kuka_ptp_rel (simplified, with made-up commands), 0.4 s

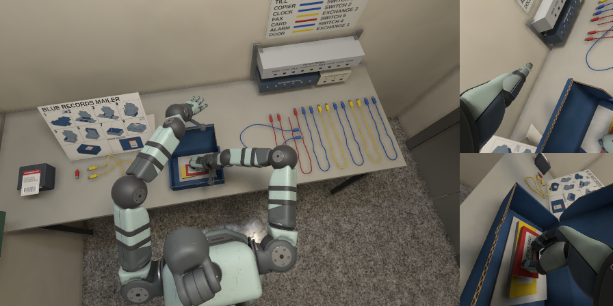R joints 106 21 52 102 19 6 -70, 486 7 902, 1 2 -100, 51 86 2, 30, tips 13 18 105, 18 61 105, 3 61 105, -11 61 102. L joints 133 -5 42 64 33 -33 -27, 614 -26 1146, -5 2 -100, -91 41 5, 25, tips 47 -87 63, 23 -121 81, 3 -129 86, -15 -122 82. Torso joints 764. Base. Camera 96 -68 2084, 35 -7 -94, -19 -98 0

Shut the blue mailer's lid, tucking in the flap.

R: GRIP(30.3)
R: SET_thumb({thumb_x -0.6, thumb_y -0.6, thumb_z 1.0})
L: GRIP(50.0)
L: SET_thumb({thumb_x 11.5, thumb_y 54.0, thumb_z 31.6})
L: SET_index({index_x -3.8, index_y 22.9, index_z 19.2})
L: SET_middle({middle_x 0.0, middle_y 23.6, middle_z 15.1})
L: SET_ring({ring_x 1.4, ring_y 11.6, ring_z 10.2})
